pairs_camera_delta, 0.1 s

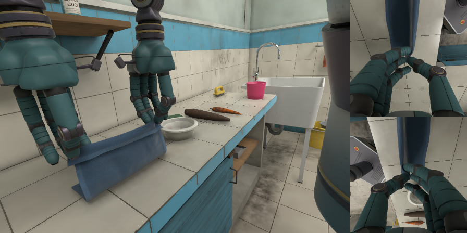R -65 -5 598, 3 95 30, -73 -18 66, 1, tips 0 -13 231, 37 -3 231, 0 17 236, -37 -3 230. L -247 73 413, 11 93 35, 73 16 -66, 1, tips 0 10 230, 37 -5 232, 0 -19 236, -37 -3 231. Camera 343, -8 -95 -31

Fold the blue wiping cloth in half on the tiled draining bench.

R: position x=+28 y=+33 z=-14 rotation rx=-1.2 ry=+0.4 rz=-0.7 grip=-1 thumb thumb_x=+0 thumb_y=+17 thumb_z=-9 index index_x=+0 index_y=-1 index_z=-1 middle middle_x=+0 middle_y=-17 middle_z=-7 ring ring_x=+0 ring_y=+0 ring_z=-1 | L: position x=+27 y=+32 z=-14 rotation rx=-2.4 ry=+1.0 rz=-2.3 grip=-1 thumb thumb_x=+0 thumb_y=-13 thumb_z=-6 index index_x=+0 index_y=+2 index_z=-1 middle middle_x=+0 middle_y=+17 middle_z=-6 ring ring_x=+0 ring_y=+0 ring_z=+0
